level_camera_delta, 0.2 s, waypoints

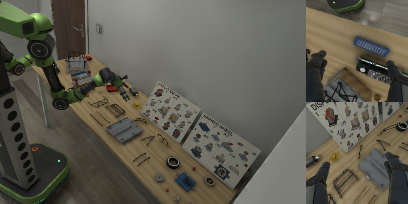R -41 893 1259, 64 77 6, 9 0 -100, 126, tips 0 -75 146, 12 74 147, -12 74 147. L -769 1056 1747, 21 98 -6, -81 21 55, 126, tips 0 80 143, 12 -79 144, -12 -79 144. Base. Camera 1153, 10 60 80, 99 -16 0

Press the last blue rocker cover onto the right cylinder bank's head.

R500500500500499500500t500500500i500500500m500500500 L475515510496523528500t500500500i500500500m500500500 B500500500
